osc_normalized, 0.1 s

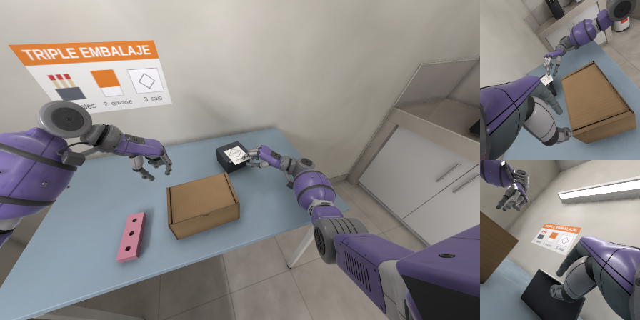R 602 -196 77, 51 67 -53, 32 42 85, 8, tips 15 30 124, 15 64 126, 6 43 74, -10 41 66. L 513 110 184, 0 0 -100, -23 97 0, 15, tips 15 -26 124, 15 -69 125, 6 -43 74, -10 -40 66. Base. Camera 140 -24 529, 71 -22 -67, -29 -96 0

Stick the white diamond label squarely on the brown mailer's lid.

[0.016, 0.029, -0.001, 0.000, 0.000, 0.000, 0.95, 0.000, 0.000, 0.000, 0.000, 0.000, 0.000, 0.000, 0.000, 0.000, 0.000, 0.000, 0.000, 0.000, 0.000, 0.000, 0.000, 0.000, 0.000, 0.64, 0.000, 0.000, 0.000, 0.000, 0.000, 0.000, 0.000, 0.000, 0.000, 0.000, 0.000, 0.000, 0.000, 0.000, 0.000]
